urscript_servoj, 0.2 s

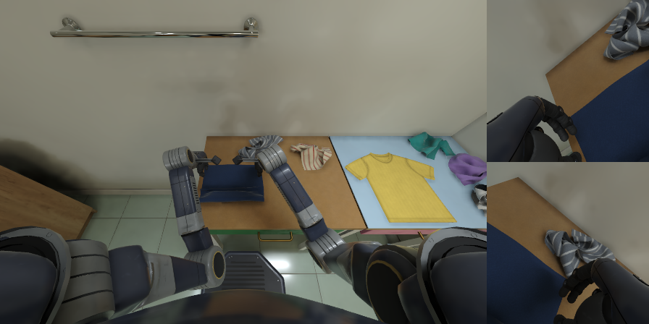R joints 9 21 -40 99 -3 -87 31, 482 -67 853, -8 0 -100, 100 0 -8, 23, tips 15 28 124, 24 65 126, 6 65 125, -10 40 66, -21 39 59. L joints -58 24 67 104 -15 -81 -15, 480 173 853, -9 0 -100, -100 -1 9, 22, tips 15 -29 124, 24 -66 125, 6 -65 125, -10 -40 66, -21 -39 59. Torso joints 596. Base. Head 0 54. Camera 106 0 1447, 58 0 -82, 0 -100 0
servoj([0.1597, 0.3585, -0.6941, 1.7195, -0.0604, -1.5119, 0.5453]) # right
rq_move(195) # right
set_thumb([0.015, 0.028, 0.124]) # right
set_index([0.024, 0.065, 0.126]) # right
set_middle([0.006, 0.065, 0.125]) # right
set_ring([-0.010, 0.040, 0.066]) # right
set_little([-0.021, 0.039, 0.059]) # right
servoj([-1.0131, 0.4189, 1.1692, 1.8185, -0.2654, -1.4165, -0.2646]) # left
rq_move(198) # left
set_thumb([0.015, -0.029, 0.124]) # left
set_index([0.024, -0.066, 0.125]) # left
set_middle([0.006, -0.065, 0.125]) # left
set_ring([-0.010, -0.040, 0.066]) # left
set_little([-0.021, -0.039, 0.059]) # left
set_torso([0.596])
set_base([0.000, 0.000, 0.0000])
set_head([0.0016, 0.9508])

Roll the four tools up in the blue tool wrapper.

servoj([0.1563, 0.3715, -0.6842, 1.6527, -0.0518, -1.4193, 0.5548]) # right
set_thumb([0.015, 0.027, 0.124]) # right
set_index([0.024, 0.066, 0.125]) # right
servoj([-0.9809, 0.4335, 1.1633, 1.7493, -0.2377, -1.3329, -0.2694]) # left
rq_move(197) # left
set_ring([-0.010, -0.040, 0.065]) # left
set_little([-0.021, -0.040, 0.059]) # left
set_base([0.000, 0.000, 0.0002])
set_head([-0.0008, 0.9508])
